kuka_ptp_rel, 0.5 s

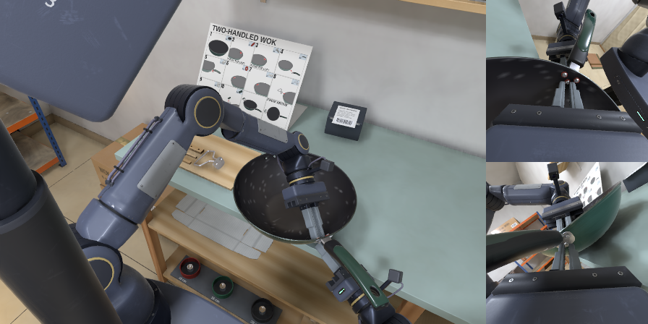R joints 65 68 33 116 63 50 37, 424 -129 55, 48 87 11, 76 -35 -54, 7. L joints -15 67 0 68 33 79 77, 446 -103 68, -57 -62 -54, -82 45 35, 8. Torso joints 526. Base. Camera -70 -199 746, 64 38 -67, 51 -86 0

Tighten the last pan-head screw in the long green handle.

R: PTP_REL {A1 -0.35, A2 0.08, A3 0.34, A4 0.00, A5 0.47, A6 -0.40, A7 -0.08}
R: GRIP(4.5)
L: PTP_REL {A1 -0.25, A2 -0.01, A3 0.07, A4 0.41, A5 0.15, A6 -0.55, A7 0.12}
L: GRIP(4.1)
